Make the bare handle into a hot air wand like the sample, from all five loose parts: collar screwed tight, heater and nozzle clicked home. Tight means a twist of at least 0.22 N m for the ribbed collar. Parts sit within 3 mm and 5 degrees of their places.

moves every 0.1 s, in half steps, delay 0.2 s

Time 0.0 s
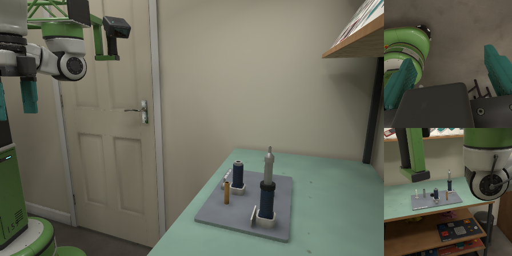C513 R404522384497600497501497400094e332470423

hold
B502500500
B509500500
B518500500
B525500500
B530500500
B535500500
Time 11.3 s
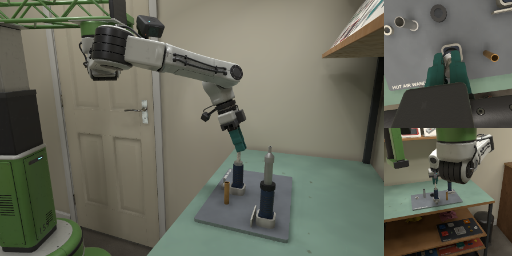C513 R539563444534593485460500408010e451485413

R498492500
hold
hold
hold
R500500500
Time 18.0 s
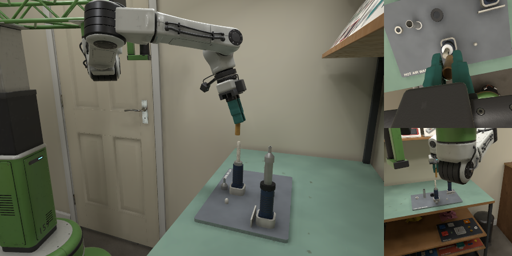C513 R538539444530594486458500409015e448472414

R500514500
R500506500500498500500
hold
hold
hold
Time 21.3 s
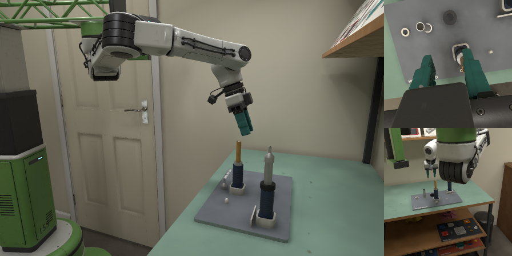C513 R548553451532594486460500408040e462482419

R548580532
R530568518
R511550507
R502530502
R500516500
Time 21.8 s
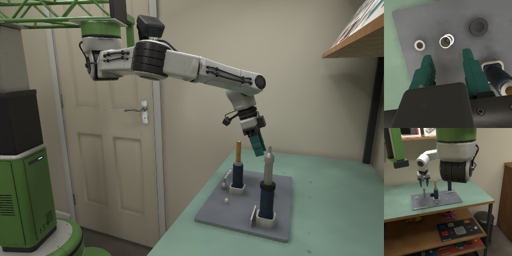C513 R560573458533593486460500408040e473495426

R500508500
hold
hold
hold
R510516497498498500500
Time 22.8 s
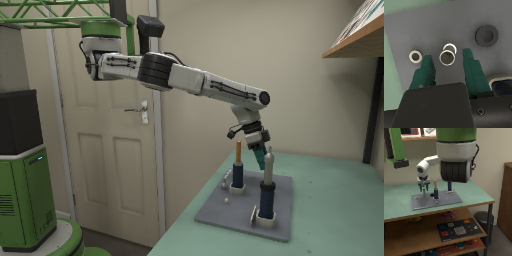C513 R565585456534593485461500408031e477502429

R506512497500500500500
hold
hold
R500498500500500500487
hold
hold
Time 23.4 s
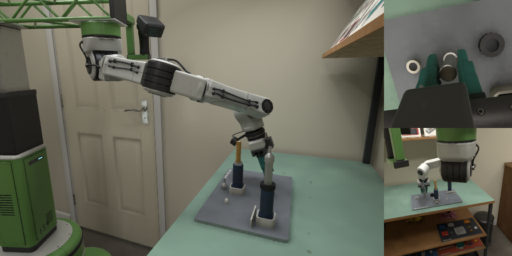C513 R567589455534593485461500408027e478504430

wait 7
R500500500500500500492
hold
hold
R500474500
R500444500
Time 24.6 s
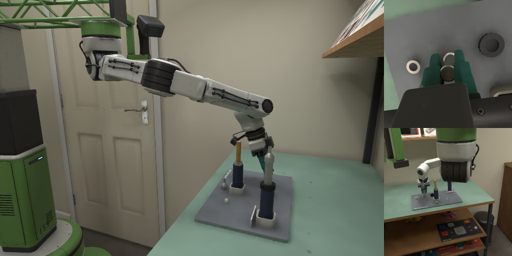C513 R567588456533593485461500408019e478504430

R500412500
R498398498
R494388497
R485390496
R468396488e463442476
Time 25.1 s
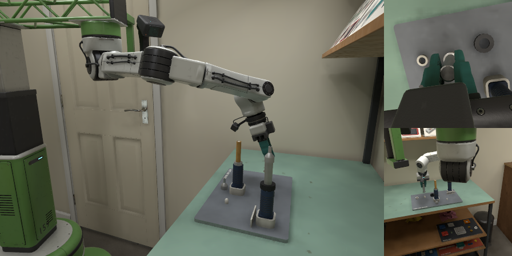C513 R567569455534593485461500408019e475491427

R451406480e448448468
R432420472
R420432469500502500500
R413442466
R416452468
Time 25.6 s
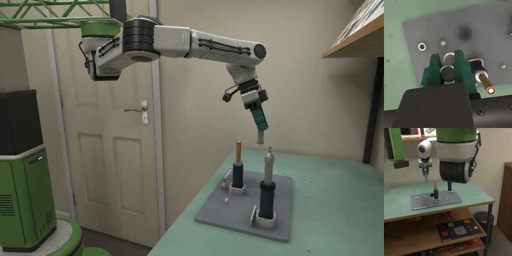C513 R554544451534593485461500408019e460476419

R439486477
R468516486
R489526495
R496518498
hold
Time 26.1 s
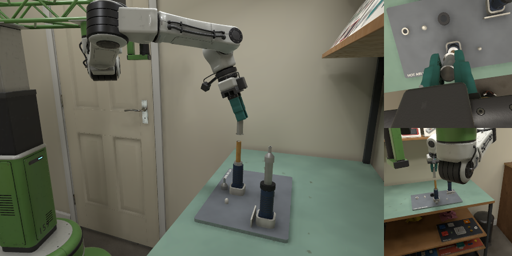C513 R539539445534593485460500408019e448473414

R500502500
hold
hold
R502506500
R502514500
R500518502
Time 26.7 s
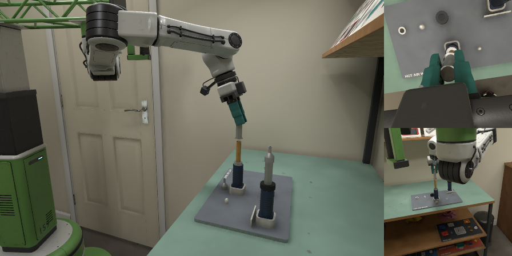C513 R539541444534593485460500408019e448474413

R498522502
R500532500
R500540500
R500542500
R498542500
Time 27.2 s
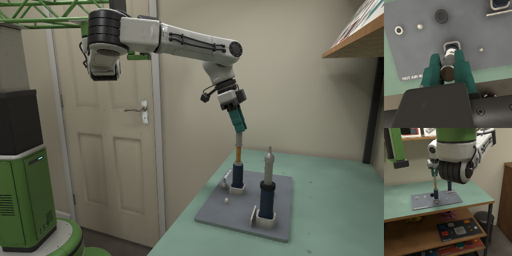C513 R539549444534593485460500408019e449478413

R500542500
R500542500
R500532500
R498518500500500500519
hold
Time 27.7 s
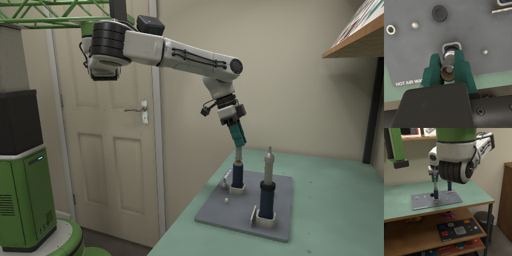C513 R539560444534593485460500408019e451484413

R500502500
hold
hold
hold
hold
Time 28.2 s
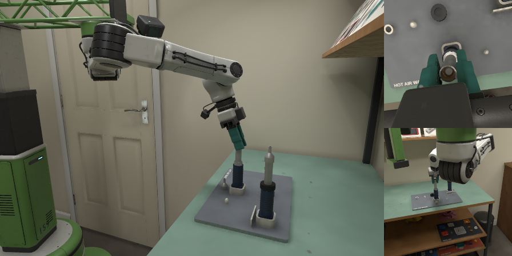C513 R539561444534593485460500408033e451484413

hold
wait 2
R500472500
R502452500500504502520
R517468494505520507500
R539506489512536515500
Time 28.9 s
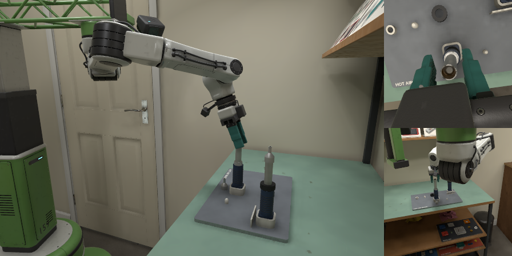C513 R539556444533593485459500409038e450481413

R555546485516544518500
R562570482516546518500
R566582482514546516500
R567584484514546516500
R551586490516544514500
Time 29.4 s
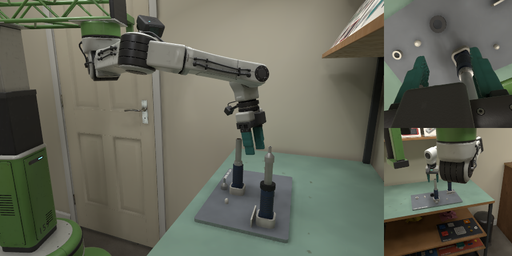C513 R553568440513599489428502431058e469492422

R534586494516542512500
R516570496511532507500
R504550500506522503500
R500528500504512502500
R500514502502506502500
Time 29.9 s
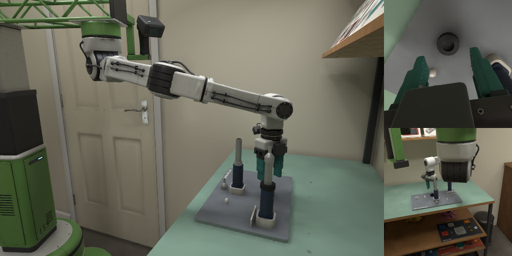C513 R561587439500600499409500458058e481508434

R500504500
hold
hold
hold
R500514500
R500530500500500498494
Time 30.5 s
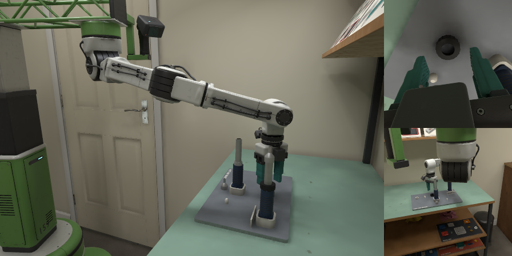C513 R561589439500600500408499461058e482509435

R500538502
R498536502500500500487
R500530500
R500522500
hold
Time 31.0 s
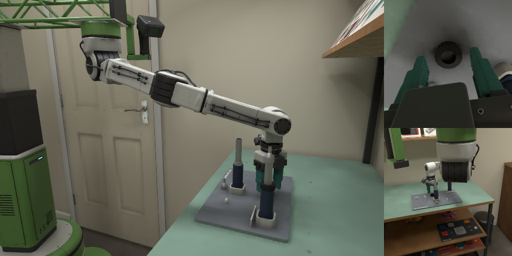C513 R561597439500600500408500461057e483514438

hold
R500498500500500500488
hold
hold
R498500500
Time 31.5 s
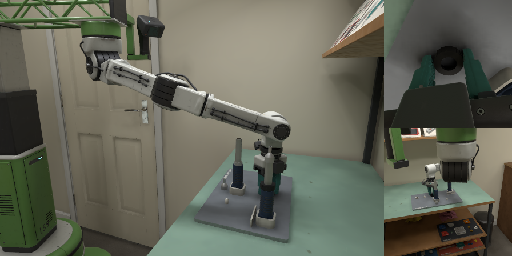C513 R562599439500600500408500461037e483515438

R498500500500500500493
R500500500500500500504
R500500500
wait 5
R500474500500498500500
R500444500500496500500
R500412498500490500500
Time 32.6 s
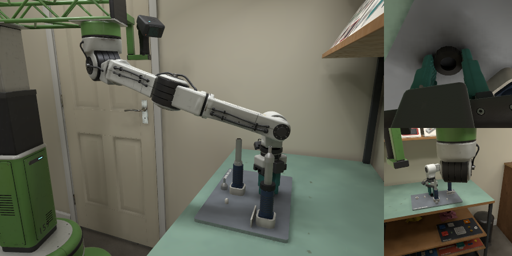C513 R561599439500600500408500461037e483514438

R498396500502486500500
R500386500502484500500
R498386500500482500500
R488388503500480502500
R473392507500480502500
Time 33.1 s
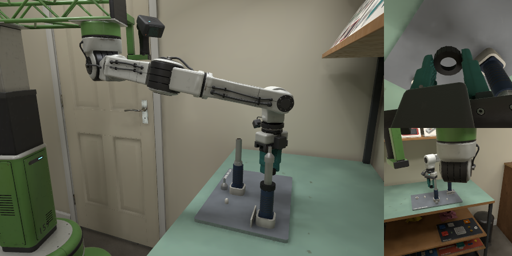C513 R561574439501600500413501451037e480498431

R447408512500482500500
R424424519500482500500e436456451
R410442523500482502500
R408458523500482502500
R434492518502486502500
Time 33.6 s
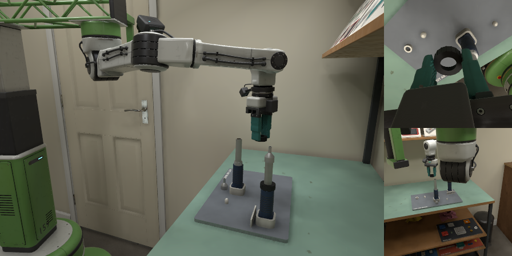C513 R549549442501600499423500436037e466484421

R465518510502490502500
R488528503502494502500
R496518500500496500500
R500508500
hold
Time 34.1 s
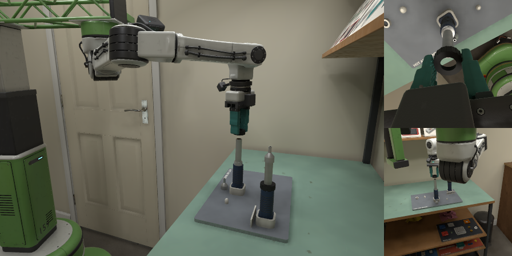C513 R537549445500600500430500428037e459485417

hold
hold
R500506500
R500512500
R500520502
R500522502
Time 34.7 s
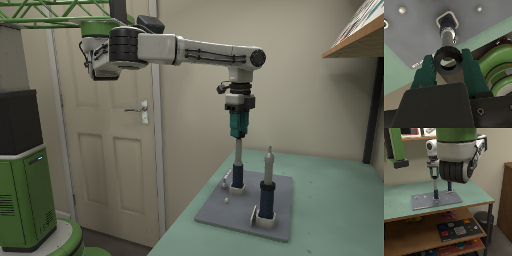C513 R537551445500600500431500428037e459486417

R500522500
R500520500500496500500
R500530500500472500500
R500540500500448500500
R498546498500436500500
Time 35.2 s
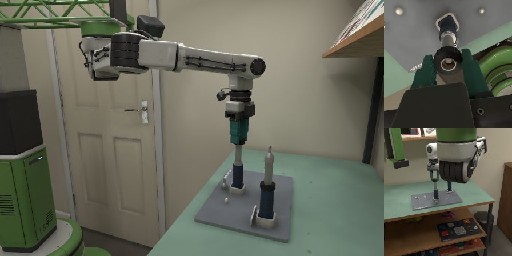C513 R537558446500600500437500422037e460489417

R500544500500434500500
R500544500500434500500
R500542500500438500500
R498532498500462498500
R500520500
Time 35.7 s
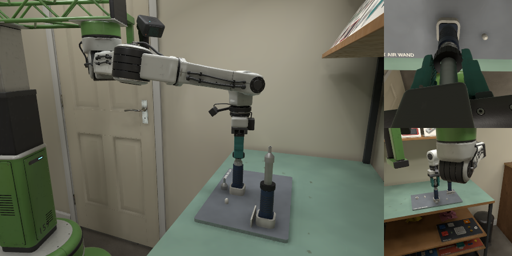C513 R537570445500600500491500400037e461497417

R498508500500498500500
R500502500
hold
hold
R500502500500528500500
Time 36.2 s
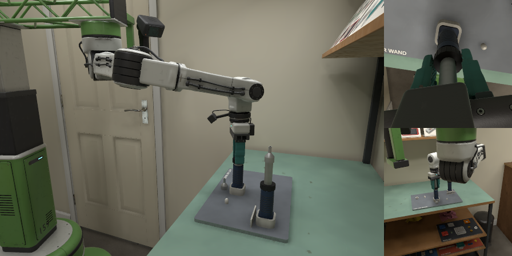C513 R537573445500600500498500400037e461498417

R500502500500558500500
R500502500500584500500
R500502500500600500500
R498502500500610500500
R498502500500612500500
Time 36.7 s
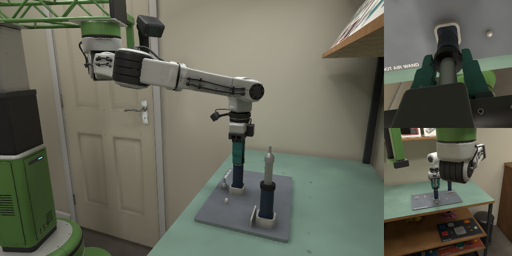C513 R537573445500600500445500416037e461498417

R500502500502612500500
R500502500502610500500e500508500
R500502500500610500500
R500502500500612500500
R498502500500612500500
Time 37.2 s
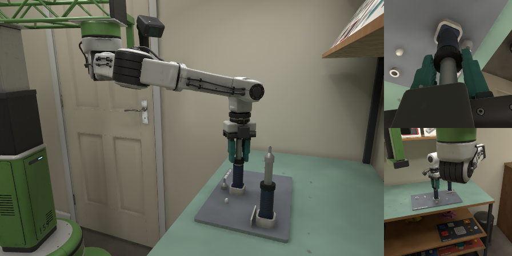C513 R537573445500600500400500502037e461498417

R498502500500612500500
R498502500500612500500
R500502500500612500500
R500502500500610500500e496506498
R498502500500610500500
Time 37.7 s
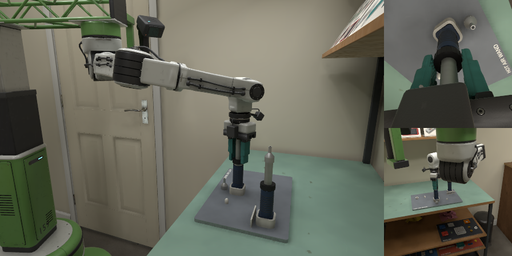C513 R537573445500600500449500586037e461498417

R498502500500612500500
R498502500500612500500
R500502500500612500500
R500502500500612500500
R498502500500610500500
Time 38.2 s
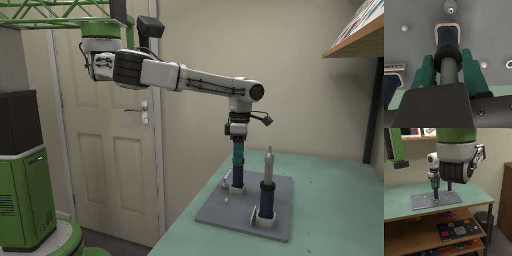C513 R537573445500600500546500589037e461498417

R498502500502610500500
R498502500502612500500e496510498
R500502500500612500500
R500502500500612500500
R500502500500612500500
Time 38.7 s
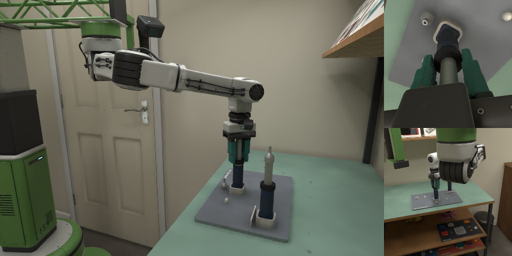C513 R537573445500600500600500509037e461499417

R500502500500612500500
R500502500500608500500
R500502500500592500500
R500502500500572500511
R500502500500542500500
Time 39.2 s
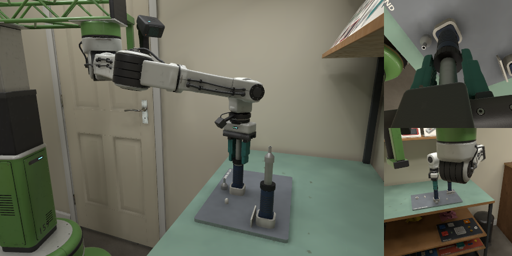C513 R537573445500600500565500424037e461499417

hold
R498502500500504500500
hold
R500498500
R500498500500496500500
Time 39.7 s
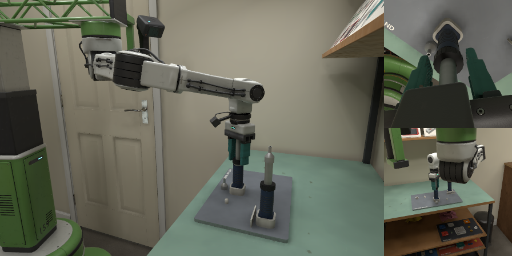C513 R537573445500600500549500413048e461499417

R500498500500474500500
R500498500500446500500
R500500500500418500500
R500500500500400500500
R500498500500392500500
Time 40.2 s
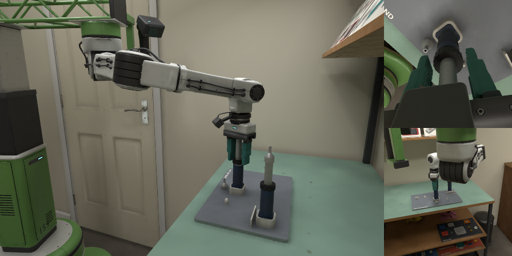C513 R537573445500600500577500437048e461499417

R500498500500390500500
R498500500500390500500
R498500500500390500500
R500500500500390500500
R500498500500390500500e496508498
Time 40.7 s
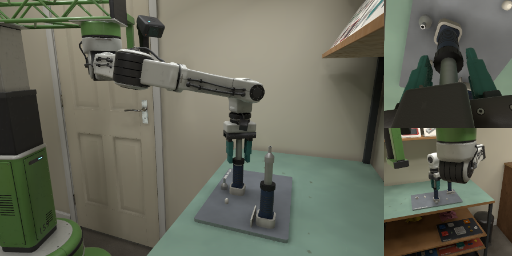C513 R537573445500600500595500532048e461498417

R500498500500390500500
R498500500500390500500
R500498500500390500500
R500498500500390500500
R500500500500390500500
